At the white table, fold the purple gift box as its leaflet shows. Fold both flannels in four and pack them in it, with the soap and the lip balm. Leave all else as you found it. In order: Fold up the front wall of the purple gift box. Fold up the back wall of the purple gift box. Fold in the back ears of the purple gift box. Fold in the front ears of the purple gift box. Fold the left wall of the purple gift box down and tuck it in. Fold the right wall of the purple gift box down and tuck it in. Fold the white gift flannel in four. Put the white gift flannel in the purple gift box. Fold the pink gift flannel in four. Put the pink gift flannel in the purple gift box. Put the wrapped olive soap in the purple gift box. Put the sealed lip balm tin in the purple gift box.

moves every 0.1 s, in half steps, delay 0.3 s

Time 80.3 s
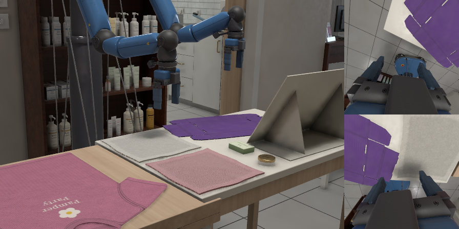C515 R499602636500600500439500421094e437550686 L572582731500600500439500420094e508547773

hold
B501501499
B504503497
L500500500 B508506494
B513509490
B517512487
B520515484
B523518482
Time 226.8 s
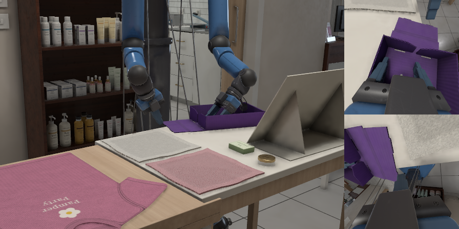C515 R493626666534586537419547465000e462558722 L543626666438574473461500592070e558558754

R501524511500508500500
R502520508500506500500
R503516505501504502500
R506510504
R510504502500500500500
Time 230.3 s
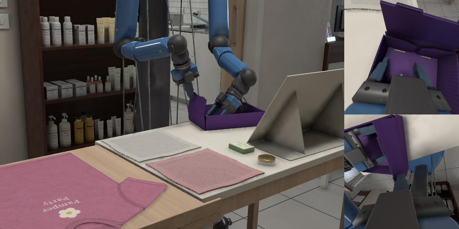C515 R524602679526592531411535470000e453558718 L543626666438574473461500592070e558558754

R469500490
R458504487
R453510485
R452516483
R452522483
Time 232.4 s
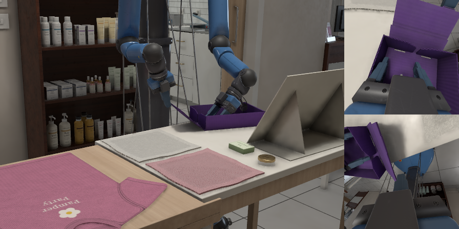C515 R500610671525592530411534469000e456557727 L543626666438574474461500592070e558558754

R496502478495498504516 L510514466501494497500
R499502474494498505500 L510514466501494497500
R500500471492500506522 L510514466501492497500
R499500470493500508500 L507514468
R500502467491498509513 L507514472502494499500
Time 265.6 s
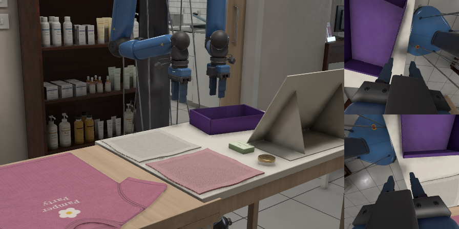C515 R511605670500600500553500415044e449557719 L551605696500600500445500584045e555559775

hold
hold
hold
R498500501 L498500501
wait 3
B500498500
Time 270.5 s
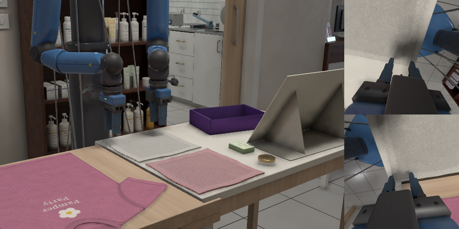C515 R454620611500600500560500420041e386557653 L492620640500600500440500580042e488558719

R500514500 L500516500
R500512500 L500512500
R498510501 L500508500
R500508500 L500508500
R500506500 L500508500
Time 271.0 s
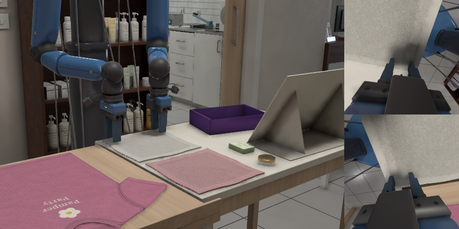C515 R454627611500600500560500420041e386557653 L492627640500600500440500580039e488558720

R498506501
hold
hold
R498506501501500502494 L500506500500500500495
hold
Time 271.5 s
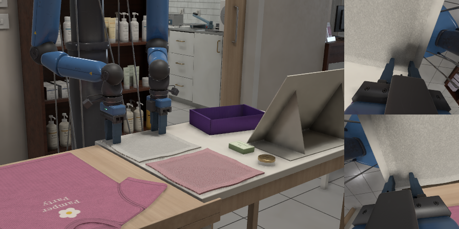C515 R454628611500600500560500420041e387557653 L492628640500600499440500580039e488558719

R500506500502500499494
hold
hold
hold
R498506501501500502494 L500506500502500499494
hold
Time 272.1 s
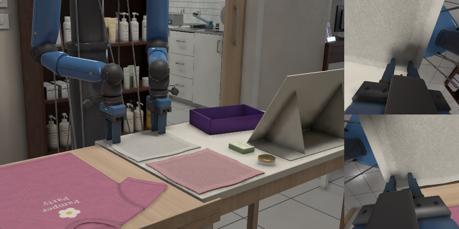C515 R454628611500600500559500420035e387557653 L492628640500600499440501580035e488558719

hold
hold
R498506501500500500495 L500506500500500500495
hold
hold
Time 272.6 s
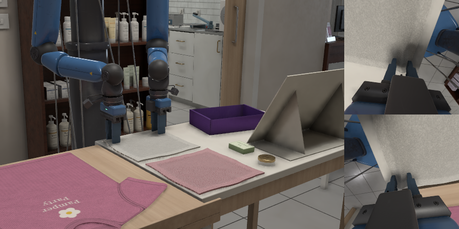C515 R454628611500600500559500420029e387557653 L492628640501600500440500580029e488559719

hold
R498506501503500501494 L501506502501500502495
hold
R497506499500500500500
hold
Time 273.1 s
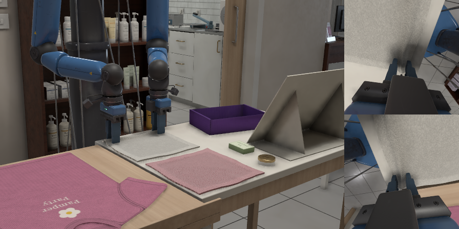C515 R454628611500600500559500420020e387557653 L492628640501600500440500580020e488559719

R498506501500500500495 L499508503500500500494
hold
hold
hold
R498506501501500502495 L501506502502500499495
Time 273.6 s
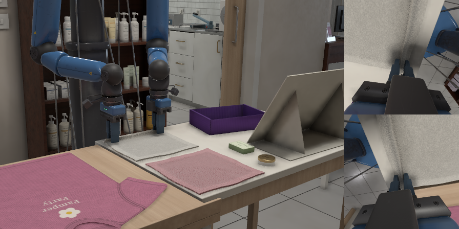C515 R454628611501600500559499420015e386557653 L492628640500600499440501580015e488558719

hold
hold
hold
R500506500500500500496 L501506502500500500497
hold
hold
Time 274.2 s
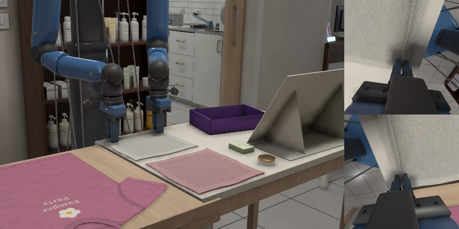C515 R454628611500600500559500420011e387557653 L492628640501600500440500580010e488558719

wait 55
R500500500503498501500 L500500500501500502500
R499494498 L500494500
R499488498503500501500 L502488499503500501500
R500484500 L502484499505500502500
R503480496504500503490 L503480496504500503500
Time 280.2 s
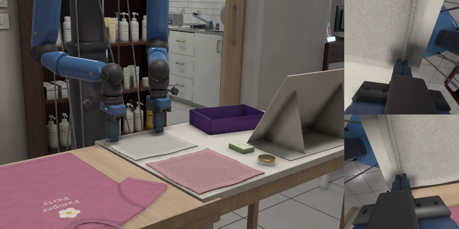C515 R454627611500600500560500420006e387557653 L492628640500600500440500580006e488558719

R504478494504500505500 L504476494504500503500
R506476490504500505500 L506474490506500504500
R510474484507500506500 L511476486506500504500
R514474478507500506500 L515476480507500506500
R517474474507500506500 L517474474507500506500
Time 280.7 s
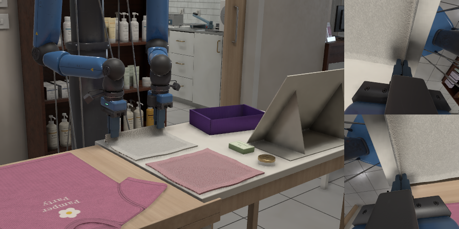C515 R454622610498600503560504420006e389557652 L493622639498600503440496580006e488559717

R519476471507500506500 L519476471509500505500
R524480466507500506500 L522478467509500505500
R527484463508500507500 L527482463507500506500
R527486458508500507500 L528488460507500506500
R529492458507500506500 L529492458509500505500
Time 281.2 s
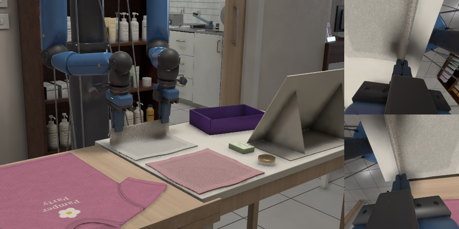C515 R459615604493599510559512420005e398559646 L497615632493599510441487580006e489559707

R529498459507500506500 L527496458509500505500
R526504461507500506500 L526504461507500506500
R525508464507500506500 L524508466506500504500
R523512469507500506500 L521512470506500504500
R518514474507500506500 L518516474507500506500
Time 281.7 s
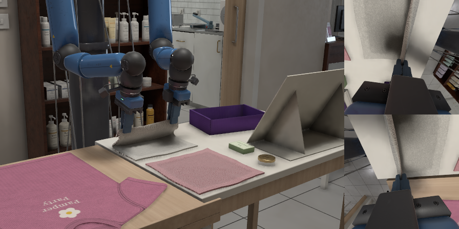C515 R467613592487598517558521422005e412558635 L505613621487598518442478578006e493557690

R514518478506500504500 L515520480506500504500
R510520484506500504500 L510520484504500505500
R506520490506500504500 L506520490504500505500
R506520493504500503500 L505520491504500503500
R503518496504500503500 L503518496503500501500
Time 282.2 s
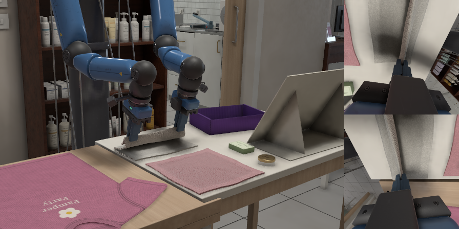C515 R472618585482596523557529423005e423555625 L510618614483596524443471577006e498553677

R502514499 L502514499503500501500
R502512499503500501500 L502512499503500501500
R500508500 L500508500
hold
hold
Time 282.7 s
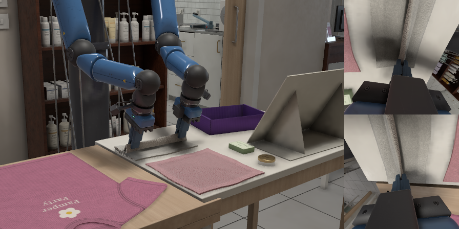C515 R474623584480594527556534425005e427553621 L512623613480594527444466576006e500551672

L500500500
hold
L500498500
R500494500497500499500 L500492500497500499500
R500484500494500496500 L500484500494500496500
R497476504490500494500 L499476503490500494500
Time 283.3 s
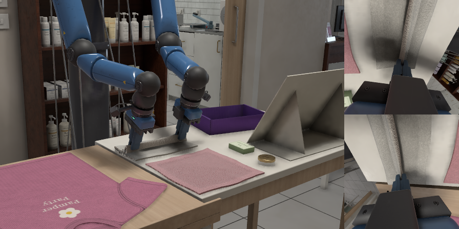C515 R474623583480594527556534425005e428553620 L512623613480594527444466576006e500550671

R495470504489500492500 L495470504489500492500
R495466504489500490500 L495466504487500491500
R497464504487500491500 L497464504487500491500
R498464505487500491500 L496464506487500491500
R496464506487500491500 L496464506486500489500
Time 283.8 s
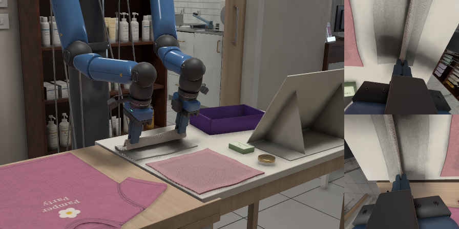C515 R473617584485597520558525422005e423555625 L511617613485597520442475578006e498553677

R494464507484500490500 L495464509486500489500
R494462510484500490500 L492462511486500489500
R489460514486500489500 L489458514486500489500
R488456517485500487500 L488456517484500490500
R487456519483500488500 L487456519484500490500
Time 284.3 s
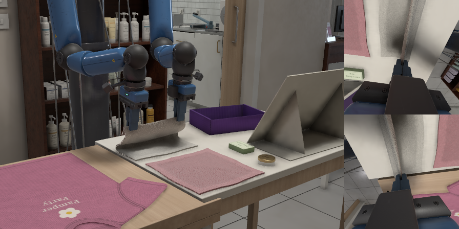C515 R472607585495600507560508420005e415558632 L510607615496600506441492580006e494556687

R485456520484500490500 L485456520484500490500
R485458520484500490500 L483458521486500489500
R485460520486500489500 L486460522486500489500
R485462520487500491500 L485462520487500491500
R485466520487500491500 L485466520489500490500
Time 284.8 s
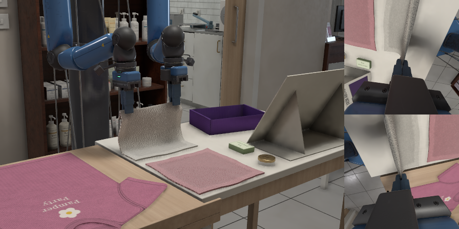C515 R468595590506599492559490420004e405559641 L506595620506599491441511580006e490559699

R485472520489500492500 L485472520489500492500
R485474520490500494500 L485474520490500494500
R485474520490500494500 L487474519490500494500
R485474520489500492500 L485474520490500494500
R485476520490500494500 L485476520490500494500
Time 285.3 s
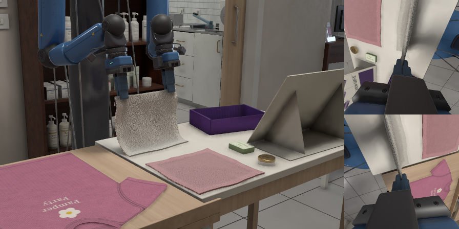C515 R464586596515597480558475422004e395558648 L502586625515597480442525578006e488559710

R485478520493500494500 L485478520492500493500
R486480518493500494500 L486482518493500494500
R489484514493500494500 L490484516494500496500
R493488512494500496500 L493488512496500497500
R494492510496500497500 L493492508497500499500
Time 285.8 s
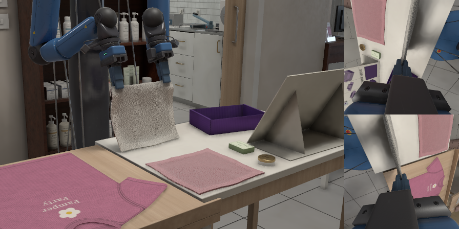C515 R460579602521594472556465425004e385557653 L498579631522593471444536575006e489559719

L495496504
hold
hold
hold
hold
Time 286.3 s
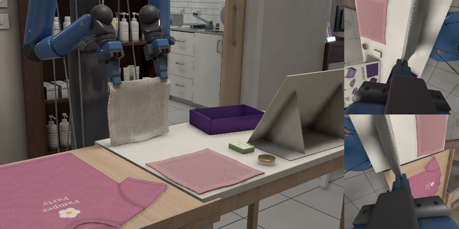C515 R458577604523592469555461426004e379555654 L496577633523592469445539574006e490558723

L500500500499500498500
hold
hold
hold
hold
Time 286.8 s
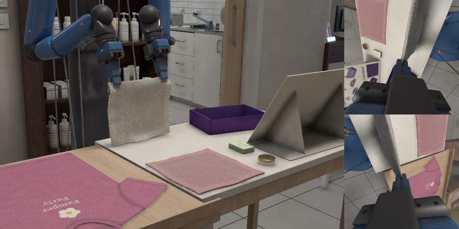C515 R458577604523592469555461426004e379555654 L496577633524592468445539574006e490558723

hold
hold
hold
hold
R504506494 L504504494503500501500
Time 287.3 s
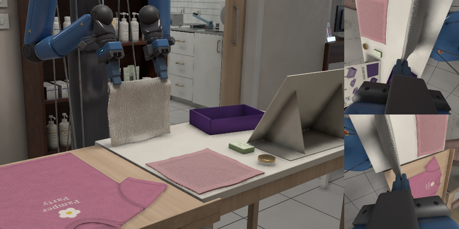C515 R458577604523592469555461426004e379555654 L496577633524592468445539574006e490558723

R509512487503500501500 L509512487504500503500
R514516482506500504500 L514518482504500505500
R517520479507500506500 L517522479507500506500
R517524476505500506500 L519524475507500506500
R518526474506500504500 L519524475507500506500
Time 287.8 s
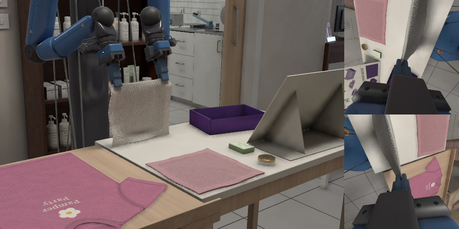C515 R459578602522593471555463425004e381555654 L497579632522593470445537575006e490558721

R517526476506500504500 L517524476506500504500
R517526476507500506500 L517526474506500504500
R518528474508500507500 L518530474509500505500
R519532471508500507500 L520532473510500506500
R521534470509500505500 L521532470508500507500
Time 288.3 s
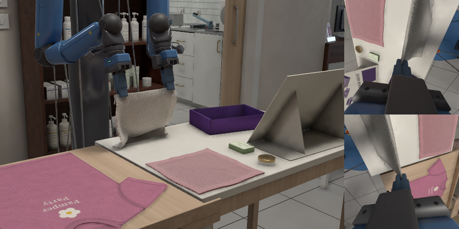C515 R464586596518596477557471423004e391558650 L502585625517596476443529577006e488559714

R521534470509500505500 L523532469507500506500
R521532470508500507500 L522534472509500505500
R522532472508500507500 L520534473509500505500
R520532473507500506500 L519532471507500506500
R518530474507500506500 L520530473507500506500
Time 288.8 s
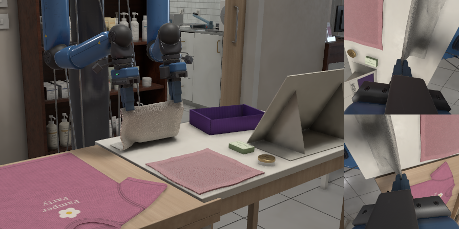C515 R470595588512598485559481421004e401559644 L508595617512598484442519579006e489559703

R518530474509500505500 L520530473507500506500
R520532473509500505500 L518530474507500506500
R520532473507500506500 L520530473507500506500
R520530473507500506500 L520532473507500506500
R518528474507500506500 L518530474507500506500
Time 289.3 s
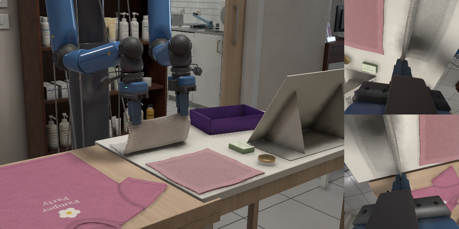C515 R476604580506600492560490420004e411559636 L514604609506599492441510580006e492557692

R516526477506502504500 L516526477506500504500
R512520483504500505500 L512520483504500503500
R508514489504500503500 L508514489504500503500
R505506496 L505506496
L502500499
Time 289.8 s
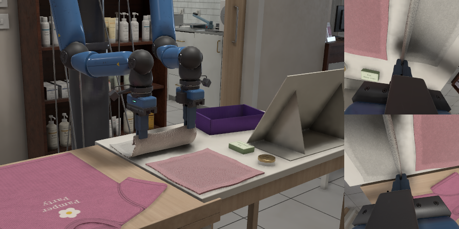C515 R481612573501600499560498420004e420556627 L519612602501600499441502580006e496554681

R500500500
hold
hold
R492496511504500503500 L493498508503500501500
R483496521506500504500 L488496517505500502500
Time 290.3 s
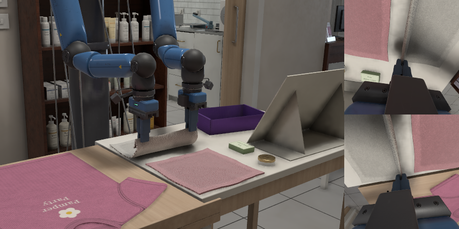C515 R482614572500600500560500420004e423555625 L520614601500600500441500580006e498553678

R480496527507500506500 L483496524507500506500
R476496534508500507500 L478496528508500507500
R474496534510502506500 L479496530508500507500
R476498534510502506500 L481498529509502505500
R479500530511500508500 L480502527510502506500
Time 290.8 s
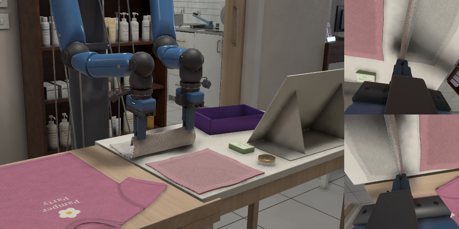C515 R479613576497600504560505420004e421556627 L517613605497600504441495580006e497554679

R479504530511500508500 L480504527511500508500
R480508527513500509500 L482506526513500509500
R482510526513500509500 L482510526513500509500
R483512524510500506500 L482512526510500506500
R483514524507500506500 L483514526507500506500
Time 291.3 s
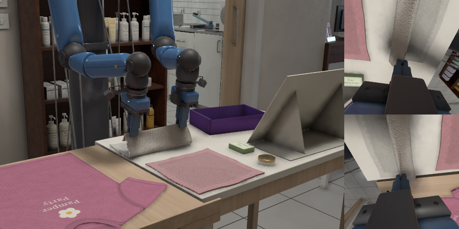C515 R472613585490599513558516420004e418557630 L511613613491599513442484580006e496555682

R483516524 L483516524
R484518523 L484518523
R485518520 L485520520
R488520517 L488520517
R493522512496500495500 L493520512496500495500
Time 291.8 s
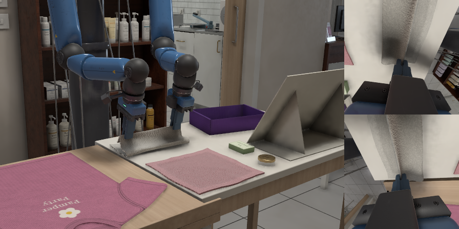C515 R467618592485597520557525422004e416558632 L507617619486597520443476579006e495556685

R494520507490500494500 L494520507489500492500
R495516504487500491500 L495518504487500491500
R499514503483500488500 L499514503483500488500
R500514500483500488500 L500514500483500488500
R500514500486500489500 L500514500484500490500
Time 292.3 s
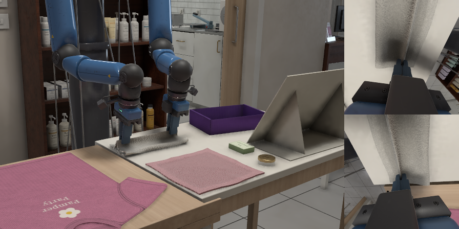C515 R465623595489598515558519421004e411559636 L504623623490598515442482580006e493557691

R500510500488500493500 L502510499488500493500
R501506497490500494500 L502506499490500494500
hold
hold
hold
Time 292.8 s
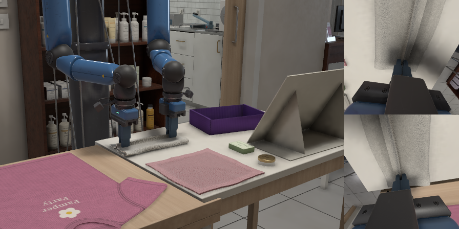C515 R465626595498600502559502419004e404559642 L504626623499600501441499581006e490559700

R502506499 L502506499
R500508500497500499510 L502508499500500500506
R500506500497500499508
R500508500500500500500 L500506500
hold
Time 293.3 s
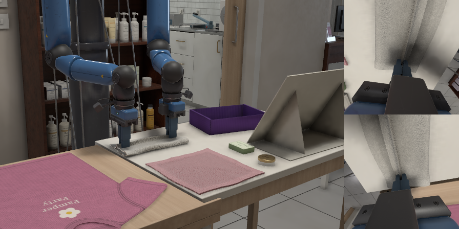C515 R465627595500600501559501419004e403559643 L504627623500600500441500581006e490559701

hold
hold
hold
hold
hold
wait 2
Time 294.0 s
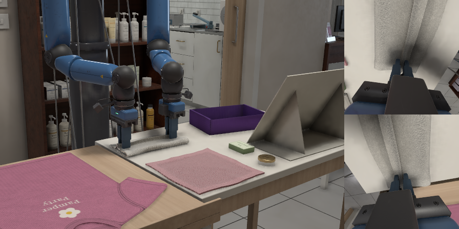C515 R465627595500600500559500419013e402559643 L504627623500600499441501581011e490559701

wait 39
R500504500500500500505 L500504500502500499507
R498504501 L499504503
R495504504503500501511 L498504505501500502513
R494504507 L496504506
R494504507500500500517 L494504507500500500508
R494504507 L495504509
R494504507501500502506 L495504509503500501506
R494504507 L494504507
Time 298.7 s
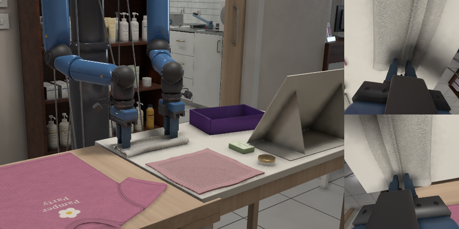C515 R465627596500600500559500419023e402559644 L504627623500600499441500581023e490559702

R494504507502500499505 L494504507500500500505
R494504507 L494504507500500500500
R494504505501500502500 L494504507
R494504505 L496504506
R496504506 L496504506
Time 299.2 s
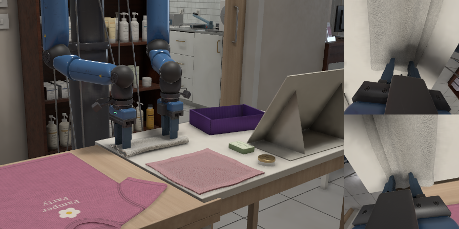C515 R464627597500600500559499419039e400559645 L503627625500600499441501581038e489559703

R497500504 L498498505
R497494504 L500494504
L499496503
hold
R500500500
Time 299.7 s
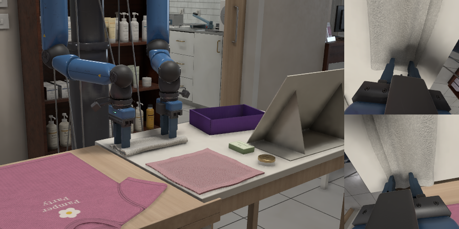C515 R463627598500600500559500419039e399559646 L502627626500600500441501581039e489559705

hold
R500498500 L500498500
R500488500 L499488498500494500500
R501478497 L499478498500488500500
R500472496 L498472496500486500500
R502470495 L497472495500482500500
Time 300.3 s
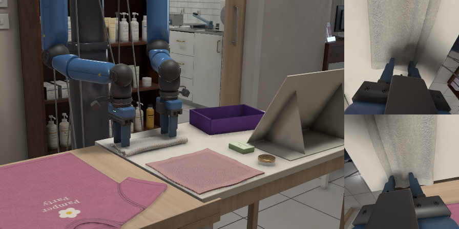C515 R463626598500600500559500419039e399559646 L502626626500600500441500580039e489559705

R500474491 L497476493500478500500
R500478487 L497482493500476500500
R501478479 L494484492500474500500
R501478473 L493484490500472500500
R502480468 L490486487500470500500
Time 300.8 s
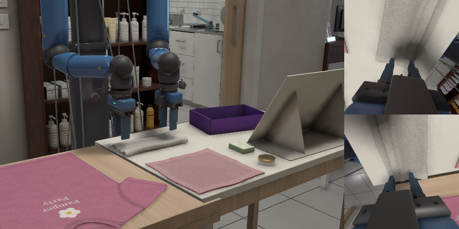C515 R463618596500600500559500419039e399559645 L501619625500600500428500569039e489559704

R501480464 L489486485500468500503
R502482462 L490488487500466500500
R502484462 L488490488500466500500
R502484462 L487490486500466500500
R504486463 L487492486500468500500
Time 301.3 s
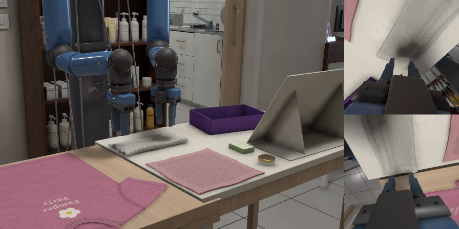C515 R463613588500600500559500419039e404559642 L499615622500600500411500545039e489559701

R505488464 L489496485500468500500
R505492469 L489498485501468502500
R507492472 L487498486501470502500
R508494474 L488500488500470500500
R509494473 L487502486498468501500
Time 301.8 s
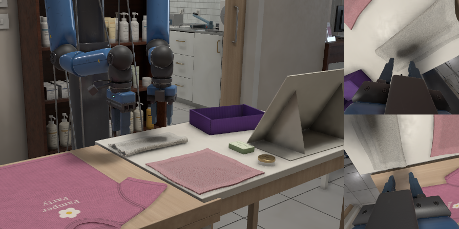C515 R464609578500600500559500419039e410559636 L495613618501600500401501515042e489558698

R509494473 L486502485498466501500
R510494471 L483502484500466500500
R511496472 L483504484500466500500
R509496473 L486506485500468500500
R510496475 L486504485500468500500
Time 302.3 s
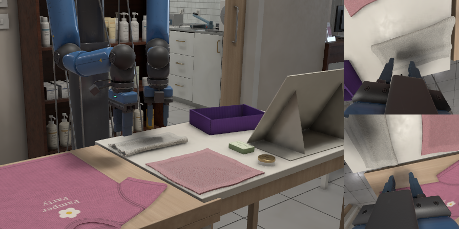C515 R467607570500600500559500419039e414558630 L492613614500600500401500484042e489558694

R511496477 L484504485500470500500
R509496478 L485504487500472500500
R507496481 L490504487500476500500
R507498486 L490504489498480501500
R506498488 L492504493498484501500
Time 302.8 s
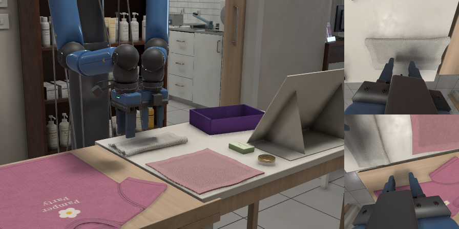C515 R470607563500600500559500419039e419556624 L487615609500600500411500455042e488557689

R505500491 L494502496500488500500
hold
hold
L500500500
hold
